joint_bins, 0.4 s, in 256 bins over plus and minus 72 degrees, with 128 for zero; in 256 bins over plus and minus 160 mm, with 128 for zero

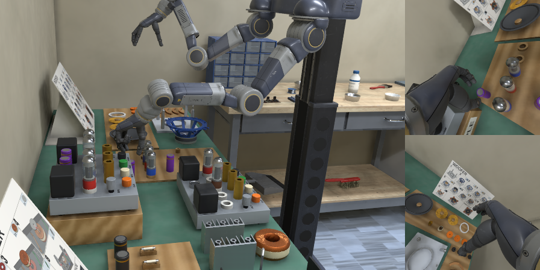R joints 11 63 23 89 -4 -116 -32, 541 -376 375, 0 0 -100, 100 0 0, 96, tips 15 -12 123, 21 106 124, 4 106 125, -13 107 122, -28 104 102. L joints 11 49 -1 44 30 -70 -54, 664 220 102, -1 0 -100, -77 64 1, 38, tips 15 -20 125, 24 -73 125, 6 -74 125, -10 -40 66, -21 -39 60. Torso joints 694. Base. Camera 774 1481 595, -25 -91 -33, -97 25 6

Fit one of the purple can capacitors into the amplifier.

128 128 128 128 128 128 128 255 128 128 128 128 128 128 128 128 128 128 128 128 128 128 128 128 128 129 121 129 134 124 101 128 128 128 128 128 128 128 128 128 128 128 128 128 128 128 128 128 128 128
